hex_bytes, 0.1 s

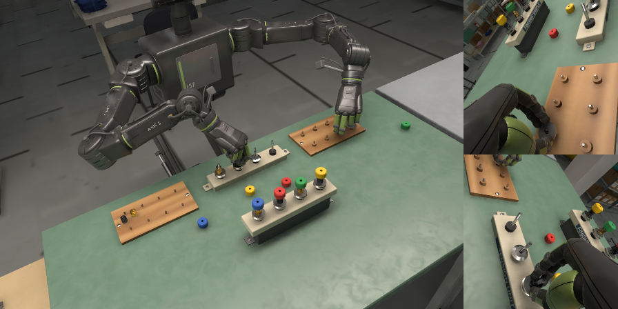R -54 683 733, 0 100 1, 95 1 -31, 6, tips 15 36 124, 23 57 126, 6 57 125, -10 43 56, -22 42 51. L 276 708 873, -1 100 -2, 32 2 95, 16, tips 16 -32 123, 23 -62 125, 6 -64 125, -10 -40 62, -21 -39 56. Base. Camera 743, -7 67 74, 100 10 0

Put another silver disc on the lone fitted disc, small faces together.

800800800800800800FFF800800800800800800800800800800800800800800800800800800800800800FDB8007F17FC8008008008008008008008008007FA7F47EF800800800
